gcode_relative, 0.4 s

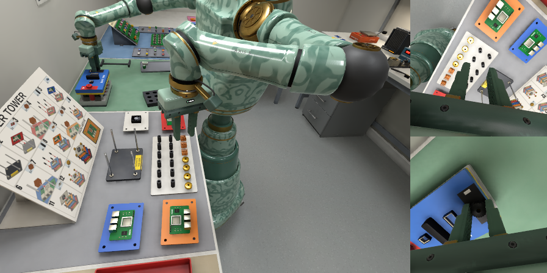R 543 -359 967, 0 0 -100, -50 -87 0, 22. L 292 391 1124, 0 -1 -100, 98 19 0, 28. Base. Camera 407 806 1488, -29 -70 -65, -95 31 9

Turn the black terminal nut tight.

T1 G91 G1 X0.1 Y-0.9 Z-0.1 A0.0 B0.0 C-44.6 S16.8
